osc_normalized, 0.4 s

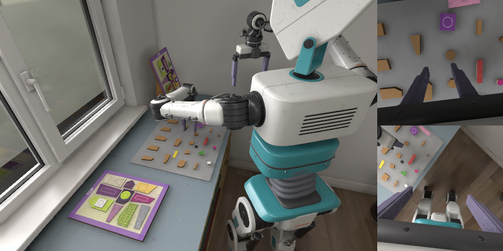R 370 40 1151, 0 0 -100, 0 -100 0, 128. L 513 297 818, -1 0 -100, -49 -87 1, 52. Base. Camera -491 485 1590, 80 -14 -59, -21 -98 -4

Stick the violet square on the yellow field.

[0.000, 0.000, 0.000, 0.000, 0.000, 0.000, -1.00, 0.361, -0.379, -0.022, 0.002, 0.000, -0.265, 0.19, 0.000, 0.000, 0.000]
